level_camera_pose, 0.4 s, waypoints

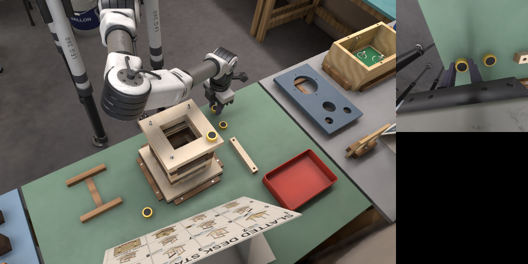R 112 809 651, 0 100 1, 55 1 -84, 29. Base. Camera 841, 5 83 56, 100 -6 0
R528702413500600501555501416029 B500500500

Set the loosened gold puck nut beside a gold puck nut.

R528707413500600501553501415042
